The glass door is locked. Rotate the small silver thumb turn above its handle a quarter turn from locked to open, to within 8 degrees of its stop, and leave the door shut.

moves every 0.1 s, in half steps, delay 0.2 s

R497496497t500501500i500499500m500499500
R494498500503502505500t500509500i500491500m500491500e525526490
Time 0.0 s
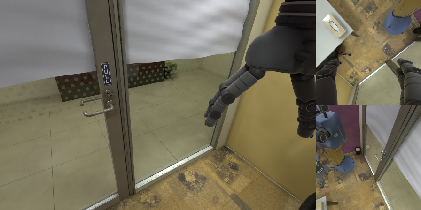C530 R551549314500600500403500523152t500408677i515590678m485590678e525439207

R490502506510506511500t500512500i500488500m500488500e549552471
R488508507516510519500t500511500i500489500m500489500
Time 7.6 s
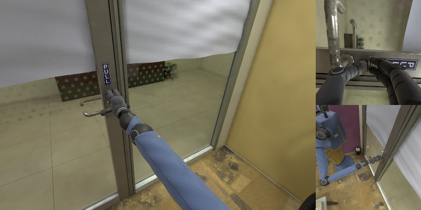C530 R439602436449500586500400500004t500485677i515512679m485512679e548609275

Rt500516492i500487494m500487494
Rt500522489i500483492m500482492
R496498499504500491500i500483492
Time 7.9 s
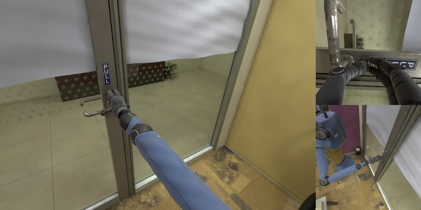C530 R438602436449500586500400500002t500486676i515511678m485511678e548609275

R497498497512500478500i500482492m500482492
R499498498522500462500e510480502
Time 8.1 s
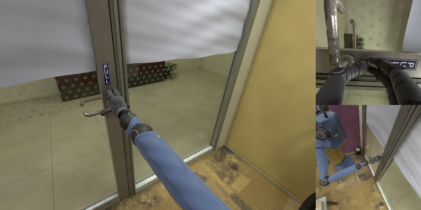C530 R438602436449500586495400498001t500487676i515511678m485510678e548609275

R499498498532500446500
R498498500540500434500
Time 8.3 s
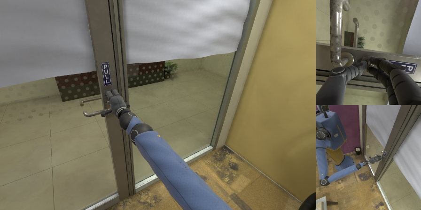C530 R438602436448500586485402491001t500487676i515511678m485510678e549607275

R498496500541500428500
R496496499544500427500e511472507
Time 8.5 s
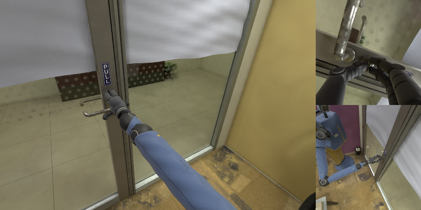C530 R438602436448500586461411476001t500487676i515511678m485510678e550605276

R496496499544500427500
R497494497543500428500
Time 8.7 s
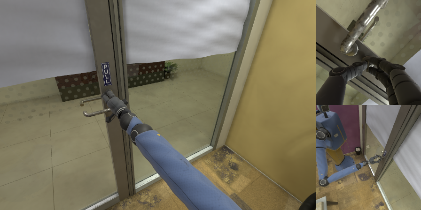C530 R438602436448500586434437460001t500487676i515511678m485510678e551602277

R497494497540500434500
R497494497533500442500
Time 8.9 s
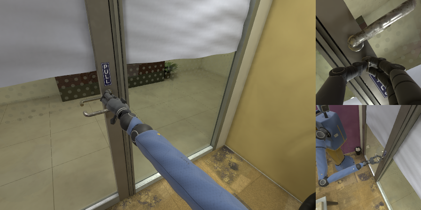C530 R439602436448500585423457453001t500487676i515511678m485509678e552600277

R497492497526500455500e507480506
R497492497521500468500e505484503
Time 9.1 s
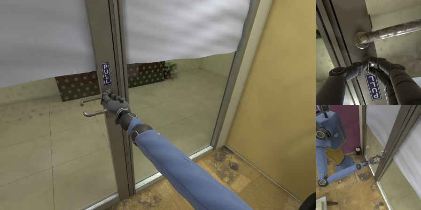C530 R439602436448500585416481449001t500487676i515511678m485509678e552598278

R495492497513500481500
R495492497507500489500
